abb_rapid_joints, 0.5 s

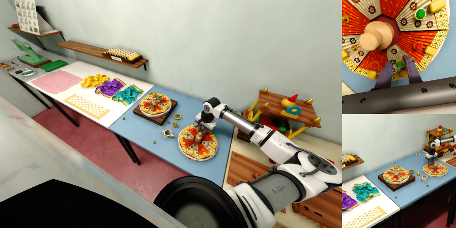R joints 50 86 -99 113 83 -83 77, 687 51 843, 0 1 -100, 24 97 1, 29. Torso joints 661. Base. Camera 240 37 1451, 59 31 -74, 47 -88 0
MoveAbsJ [50.3,85.8,-98.6,113.0,83.2,-83.4,76.9], vmax, fine, tool0;
g_MoveTo 28.8;
Set_torso [661.4];
Set_base [0.0,0.0,0.0];

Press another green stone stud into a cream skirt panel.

MoveAbsJ [46.4,87.8,-94.5,116.0,86.1,-86.7,82.4], vmax, fine, tool0;
Set_torso [664.0];
Set_base [0.1,0.2,0.0];
